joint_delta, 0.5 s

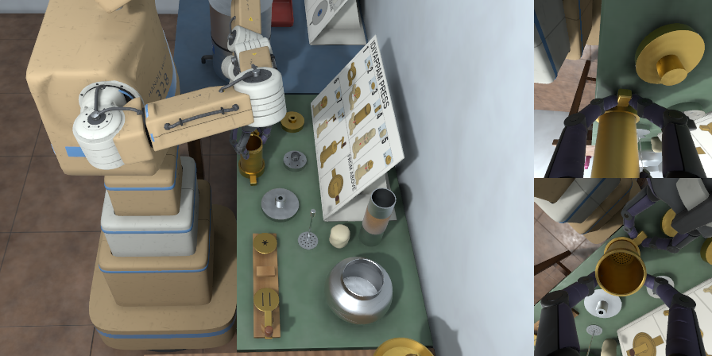R joints 98 -10 -109 93 -70 5 145, 308 -14 101, 0 -1 -100, 67 74 0, 50, tips 0 -36 146, 0 30 146. L joints 72 25 -113 114 -32 -31 -5, 296 40 15, 15 -49 -86, 96 29 0, 12, tips 0 15 145, 0 -13 145. Torso joints 497. Base. Camera 277 -942 1219, 4 59 -80, 100 -3 3

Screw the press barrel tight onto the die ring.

R483503518497482483615482t500512498i500490498 L498498501498501498503488t500473485i500535480 B500500500
